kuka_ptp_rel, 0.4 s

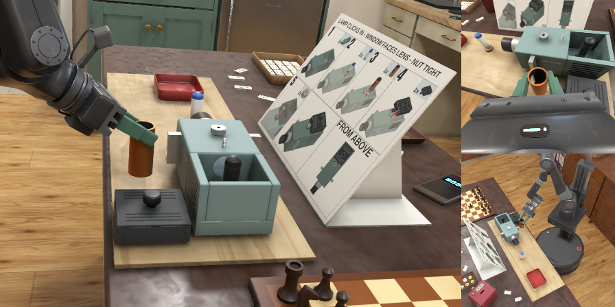R joints 63 38 119 111 44 27, 382 -265 108, 81 -16 -57, -20 -98 0, 37. Torso joints 422. Base. Camera -54 -907 443, 64 65 -42, 74 -66 12

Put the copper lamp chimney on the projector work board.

PTP_REL {A1 0.63, A2 3.86, A3 0.06, A4 2.98, A5 1.73, A6 -5.04}
GRIP(27.8)
